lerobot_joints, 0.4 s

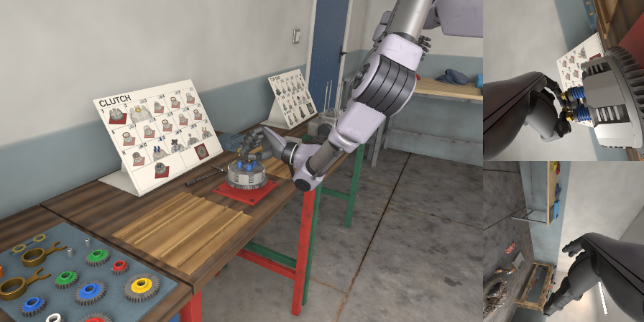R joints 71 -4 17 104 97 -152, 642 -365 338, -59 -67 -45, 68 -71 16, 96, tips 15 -12 123, 26 105 124, 5 106 125, -16 106 122, -40 102 103. L joints -43 34 76 -98 -67 90, 194 612 132, 12 98 -13, -93 7 -37, 1, tips 15 -34 108, 22 -56 110, 5 -45 63, -12 -43 56, -28 -41 51. Torso joints 599. Base. Camera -682 838 492, 88 -24 -40, -25 -97 2
{"right_j1.pos": 71.5, "right_j2.pos": -3.9, "right_j3.pos": 16.9, "right_j4.pos": 104.0, "right_j5.pos": 96.6, "right_j6.pos": -152.1, "right_grip.pos": 100, "right_thumb_x.pos": 15.0, "right_thumb_y.pos": -12.1, "right_thumb_z.pos": 123.1, "right_index_x.pos": 25.9, "right_index_y.pos": 105.4, "right_index_z.pos": 124.4, "right_middle_x.pos": 5.0, "right_middle_y.pos": 106.3, "right_middle_z.pos": 125.3, "right_ring_x.pos": -16.1, "right_ring_y.pos": 106.2, "right_ring_z.pos": 121.7, "right_little_x.pos": -39.7, "right_little_y.pos": 102.0, "right_little_z.pos": 103.2, "left_j1.pos": -42.6, "left_j2.pos": 33.7, "left_j3.pos": 76.3, "left_j4.pos": -97.7, "left_j5.pos": -67.4, "left_j6.pos": 89.9, "left_grip.pos": 1, "left_thumb_x.pos": 15.4, "left_thumb_y.pos": -34.0, "left_thumb_z.pos": 108.2, "left_index_x.pos": 21.6, "left_index_y.pos": -55.7, "left_index_z.pos": 110.1, "left_middle_x.pos": 5.0, "left_middle_y.pos": -45.1, "left_middle_z.pos": 62.8, "left_ring_x.pos": -11.8, "left_ring_y.pos": -42.8, "left_ring_z.pos": 56.2, "left_little_x.pos": -27.8, "left_little_y.pos": -40.6, "left_little_z.pos": 50.6, "t1.pos": 598.9, "forward.pos": 0.0, "left.pos": 0.0, "turn_left.pos": 0.0}

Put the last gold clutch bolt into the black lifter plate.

{"right_j1.pos": 71.5, "right_j2.pos": -3.9, "right_j3.pos": 16.9, "right_j4.pos": 104.0, "right_j5.pos": 96.6, "right_j6.pos": -152.1, "right_grip.pos": 100, "right_thumb_x.pos": 15.0, "right_thumb_y.pos": -12.0, "right_thumb_z.pos": 123.1, "right_index_x.pos": 25.9, "right_index_y.pos": 105.4, "right_index_z.pos": 124.4, "right_middle_x.pos": 5.0, "right_middle_y.pos": 106.3, "right_middle_z.pos": 125.3, "right_ring_x.pos": -16.1, "right_ring_y.pos": 106.2, "right_ring_z.pos": 121.8, "right_little_x.pos": -39.7, "right_little_y.pos": 102.0, "right_little_z.pos": 103.2, "left_j1.pos": -42.6, "left_j2.pos": 33.7, "left_j3.pos": 75.5, "left_j4.pos": -98.6, "left_j5.pos": -67.1, "left_j6.pos": 89.4, "left_grip.pos": 0, "left_thumb_x.pos": 16.4, "left_thumb_y.pos": -37.0, "left_thumb_z.pos": 107.2, "left_index_x.pos": 21.6, "left_index_y.pos": -52.7, "left_index_z.pos": 108.1, "left_middle_x.pos": 5.0, "left_middle_y.pos": -44.1, "left_middle_z.pos": 64.8, "left_ring_x.pos": -11.8, "left_ring_y.pos": -41.8, "left_ring_z.pos": 58.2, "left_little_x.pos": -27.8, "left_little_y.pos": -39.6, "left_little_z.pos": 52.6, "t1.pos": 598.9, "forward.pos": 0.1, "left.pos": 0.0, "turn_left.pos": 0.0}
